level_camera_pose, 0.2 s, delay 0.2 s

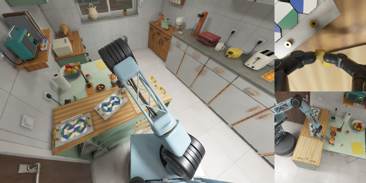R -158 850 677, -1 100 1, -15 -1 99, 13, tips 0 -20 158, 30 115 165, 0 16 160, -30 114 166. Base. Camera 907, 0 79 62, 100 0 0
R461712419499600501485499599013t500500500i500500500m500500500r500500500 B500500500

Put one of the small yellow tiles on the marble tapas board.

R441714401499600500492500600000t500502499m500496498
